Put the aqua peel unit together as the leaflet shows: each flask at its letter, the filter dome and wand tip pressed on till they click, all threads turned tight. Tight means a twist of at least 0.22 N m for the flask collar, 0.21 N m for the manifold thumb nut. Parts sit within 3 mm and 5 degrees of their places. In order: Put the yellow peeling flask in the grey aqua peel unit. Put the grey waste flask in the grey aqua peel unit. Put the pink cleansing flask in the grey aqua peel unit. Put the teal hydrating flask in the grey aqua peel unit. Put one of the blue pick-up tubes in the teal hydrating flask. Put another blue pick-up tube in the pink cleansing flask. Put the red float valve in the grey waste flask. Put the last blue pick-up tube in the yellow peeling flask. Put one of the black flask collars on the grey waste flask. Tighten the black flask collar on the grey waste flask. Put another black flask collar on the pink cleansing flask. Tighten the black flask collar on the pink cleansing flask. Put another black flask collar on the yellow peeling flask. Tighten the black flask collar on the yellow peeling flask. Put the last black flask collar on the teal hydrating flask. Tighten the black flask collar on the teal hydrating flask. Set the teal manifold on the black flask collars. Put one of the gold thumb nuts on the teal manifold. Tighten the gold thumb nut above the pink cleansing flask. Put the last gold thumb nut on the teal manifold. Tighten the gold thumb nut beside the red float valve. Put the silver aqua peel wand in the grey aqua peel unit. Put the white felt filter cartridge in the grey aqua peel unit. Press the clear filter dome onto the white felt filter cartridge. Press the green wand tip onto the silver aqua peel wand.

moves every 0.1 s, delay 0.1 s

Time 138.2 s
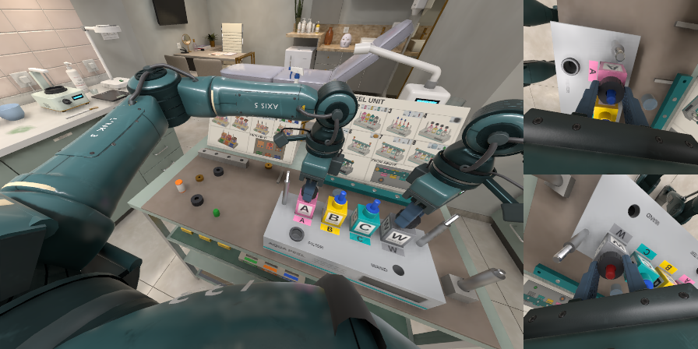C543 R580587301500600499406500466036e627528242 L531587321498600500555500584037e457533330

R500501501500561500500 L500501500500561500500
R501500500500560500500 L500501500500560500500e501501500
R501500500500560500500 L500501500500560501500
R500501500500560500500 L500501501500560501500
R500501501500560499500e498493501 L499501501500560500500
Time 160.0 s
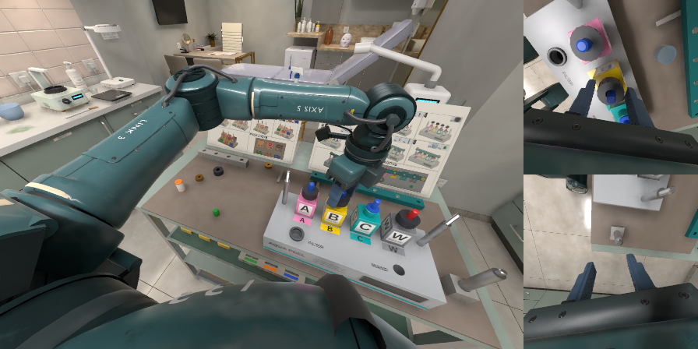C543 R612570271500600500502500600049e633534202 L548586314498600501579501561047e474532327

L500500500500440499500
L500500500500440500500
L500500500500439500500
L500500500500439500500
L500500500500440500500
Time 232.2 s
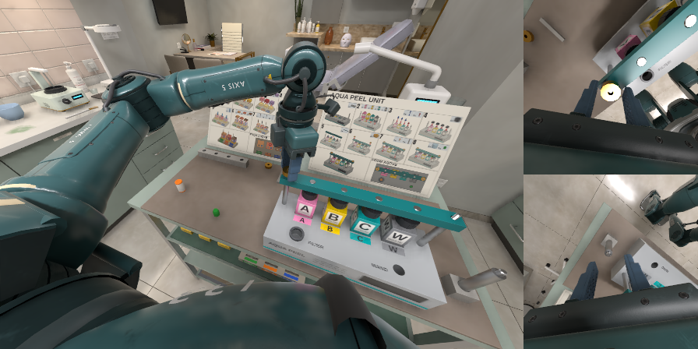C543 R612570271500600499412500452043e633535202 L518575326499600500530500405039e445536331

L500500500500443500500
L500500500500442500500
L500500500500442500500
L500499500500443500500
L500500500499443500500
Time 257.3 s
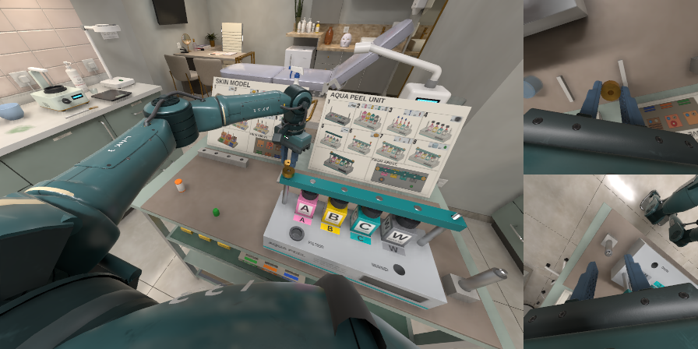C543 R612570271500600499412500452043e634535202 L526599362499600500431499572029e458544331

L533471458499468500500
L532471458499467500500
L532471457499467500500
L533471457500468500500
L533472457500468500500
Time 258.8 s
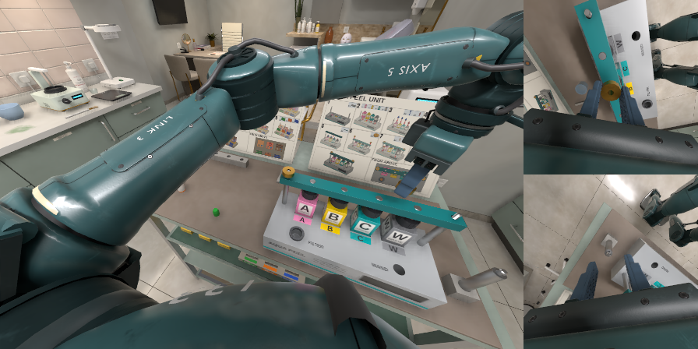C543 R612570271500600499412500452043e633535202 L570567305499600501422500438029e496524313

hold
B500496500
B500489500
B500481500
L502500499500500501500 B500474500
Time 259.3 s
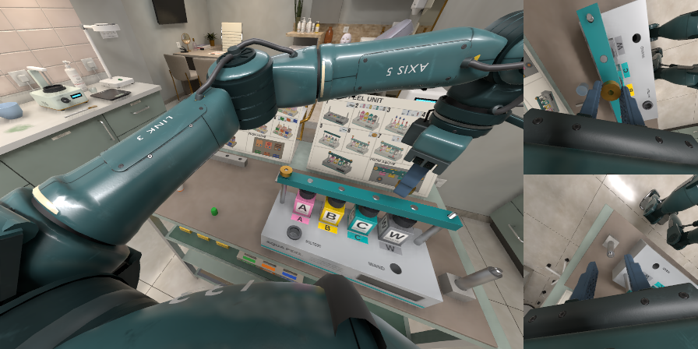C543 R612569271500600499412500452043e634535202 L570567305500600501422500438029e497524313

B500470500
B500468500
B500469500
B500471500
B500475500
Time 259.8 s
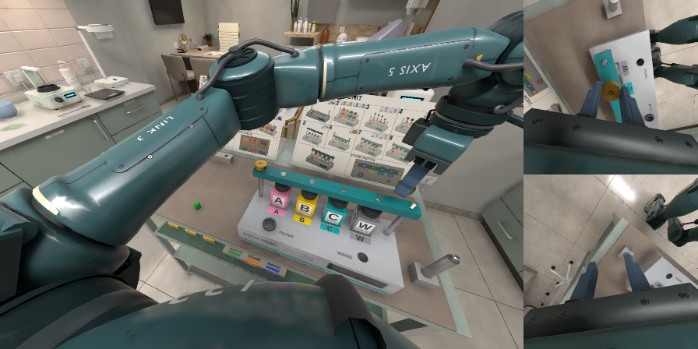C543 R612570271500600499412500452043e632535203 L570567305499600501422499438029e495524314

B500481500
B500489500
hold
hold
hold
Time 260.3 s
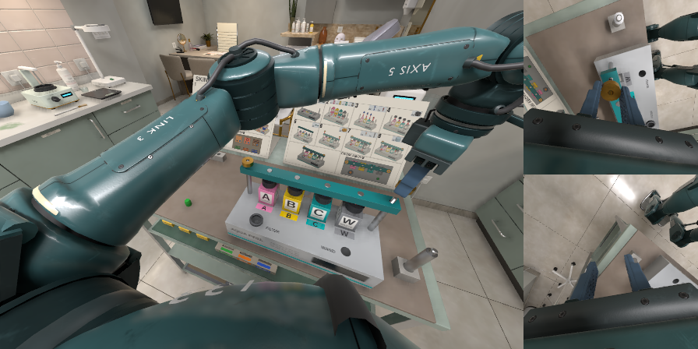C543 R612570271500600500412500452043e633535202 L570567305498600501422499438029e496524313

hold
hold
L501505500
L501510499
L501511499
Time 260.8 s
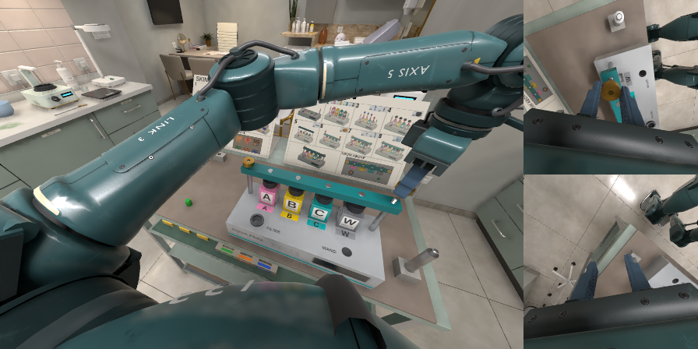C543 R612570271500600499412500452043e634535202 L570568305499600501422499438029e497524313

L500508500
L500505500
hold
hold
hold
L499500500
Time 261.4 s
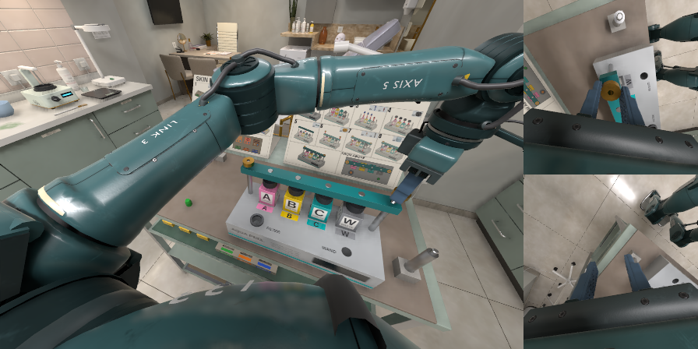C543 R612570271500600499412500452043e633535202 L570571305499600501422499438029e497526314

L499501500
L499503501
L500505501
L500506500
L500505500
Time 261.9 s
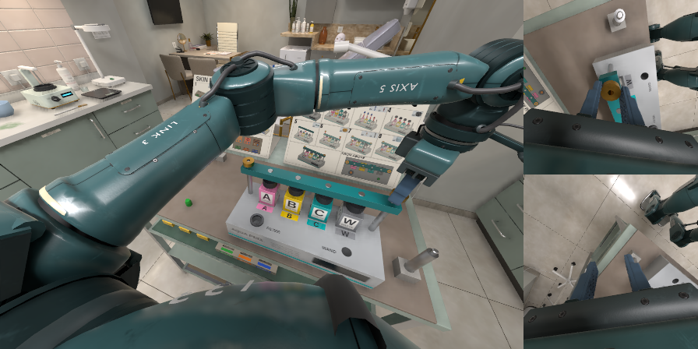C543 R612570271500600499412500452043e634535202 L570573305499600501422499438029e496527314

L500505500
L500505500
L500504500
hold
L500500500
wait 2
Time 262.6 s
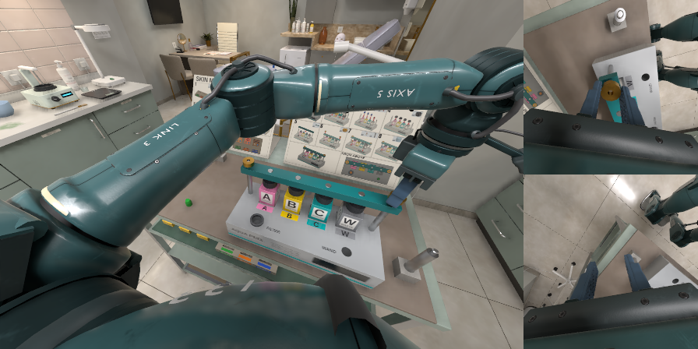C543 R612570271500600499412500452043e633535202 L570574305499600501422499438029e496528314

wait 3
L499500500500523500500
L499500500500546500500
L499501500500555500500
L499501500500556500500
L499501500500556500500
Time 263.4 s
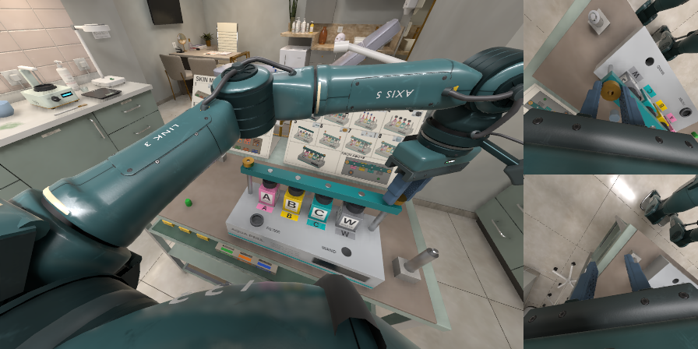C543 R612570271500600499412500452043e633535202 L570574305499600501401499487029e496529315

L499501500500555500500
L499501500500555500500
L499501500500556500500
L499501500500556500500
L499501500500556500500
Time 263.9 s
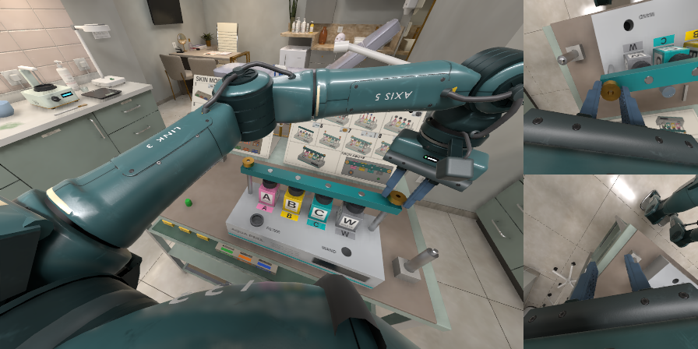C543 R612570271500600499412500452043e633535202 L570574305499600501438499579029e496530315

L499501500500556500500
L499501500500556500500
L499501500500556500500
L499501500500556500500
L499501500500555501500
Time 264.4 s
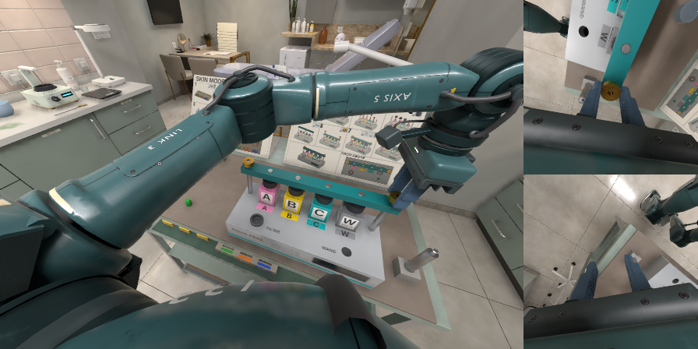C543 R612570271500600499412500452043e633535202 L570575305499600501537500593029e496531315

L499501500500555501500
L499501500500556500500
L499501500500556500500
L499501500500556500500
L499501500500556500500
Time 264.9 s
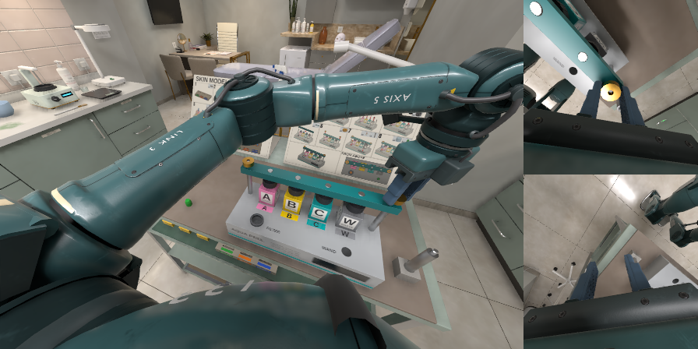C543 R612570271500600499412500452043e633535202 L570575305499600501597501526029e497532315

L499501500500556500500
L499501500500555500500
L499501500500555500500
L499501500500556500500
L499501500500556500500
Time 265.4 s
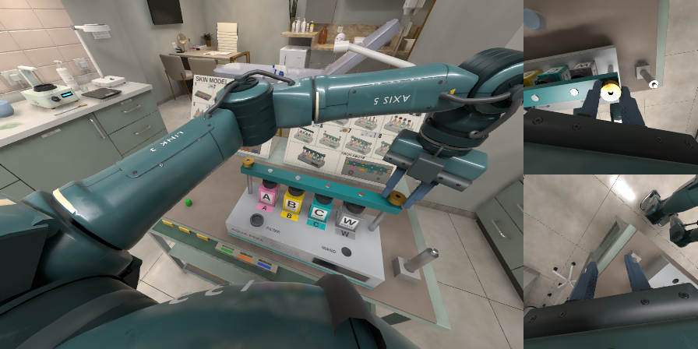C543 R612570271500600499412500452043e633535202 L570575305499600501564501423029e497533315

L499501500500552500500
L499501500500533500500
hold
L499501500500502501500
hold
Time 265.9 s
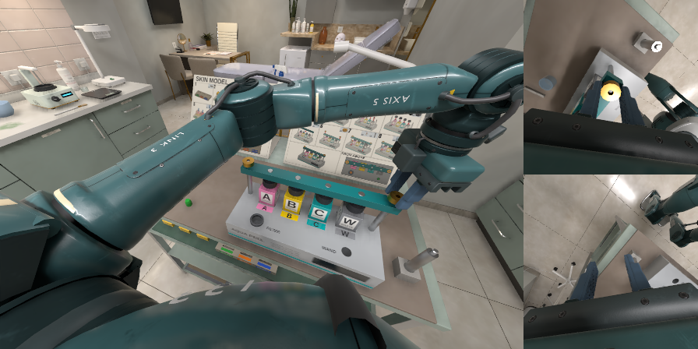C543 R612570271500600499412500452043e633535202 L570575305499600501498501400029e497533315

hold
L500500500500500500500
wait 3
L500500500500500500510
hold
hold
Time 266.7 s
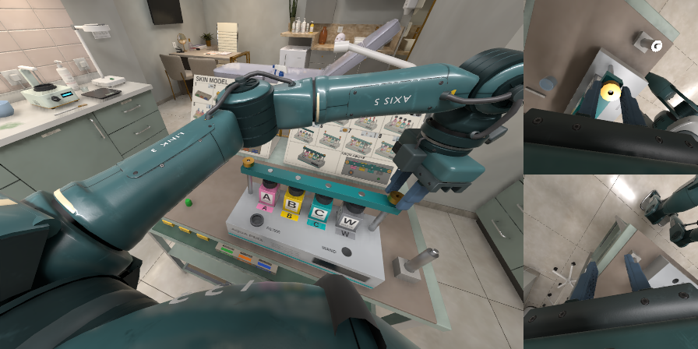C543 R612570271500600499412500452043e633535202 L570575305499600501497501400036e497533315

hold
L500500500500498500500
L500500500500480500500
L499501500500457500500
L499501500500445500500
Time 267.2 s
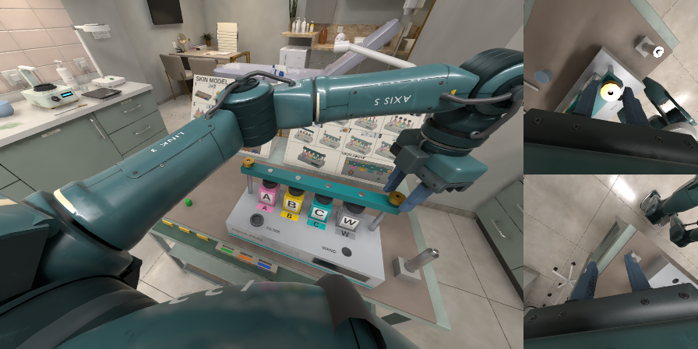C543 R612570271500600499412500452043e633535202 L570575305499600501518501402039e497533315

L500500500500442500500
L500500500500442500500
L500500500500442500500
L500500500500442500500
L500500500500442500500
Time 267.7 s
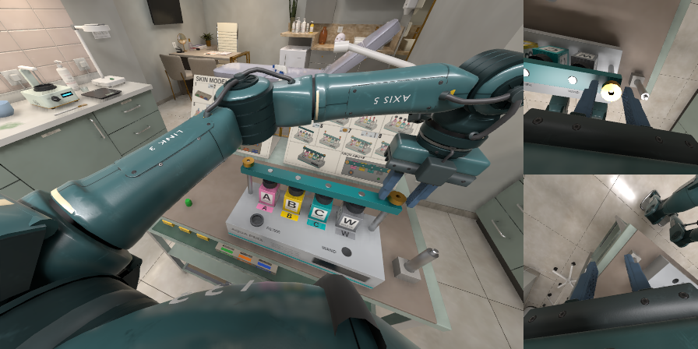C543 R612570271500600499412500452043e633535202 L570575305499600501591502459039e497532315

L500500500500443500500
L500499500500442500500
L500499500500442500500
L500500500500442500500
L500501500500442500500e501501500
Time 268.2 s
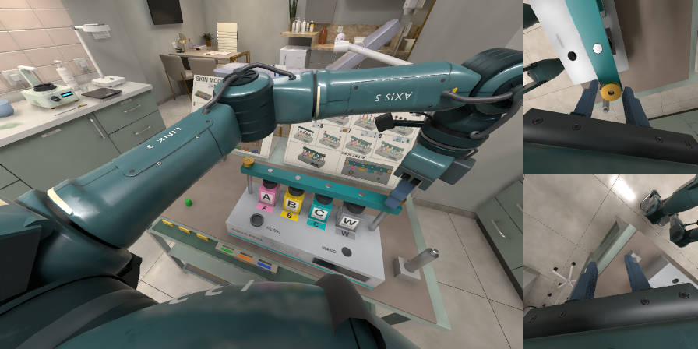C543 R612570271500600499412500452043e633535202 L570575305499600501579501561039e496530315

L500500500500442500500
L500500500500442500500
L500500500500442500500
L500500500500443500500
L500500500500442500500
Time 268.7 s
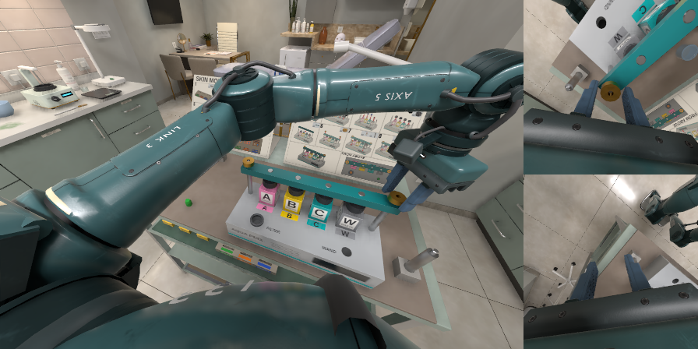C543 R612570271500600499412500452043e633535202 L570575305499600500473499596039e496530315

L500500500501442500500
L500500500500444500481
L500500500500462500500
L500500500500484500500
hold
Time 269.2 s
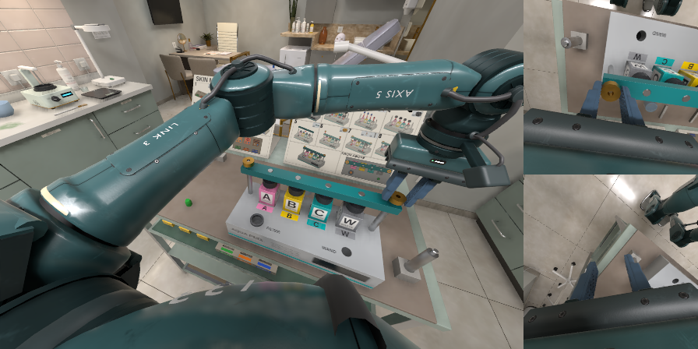C543 R612570271500600499412500452043e633535202 L570575305499600501409499541029e496528315

L500500501500502500500
L500500501500520500500
L500500501500542500500
L500500500500555500500
L500500500500558500500
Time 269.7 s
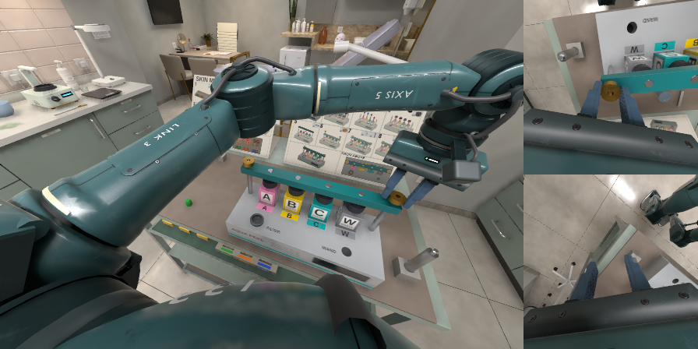C543 R612570271500600499412500452043e633535202 L570575305499600501425499566028e496528315

L500500500500558500500
L500500500500558500500
L500500500500558500500
L500500500500558500500
L500500500500558500500
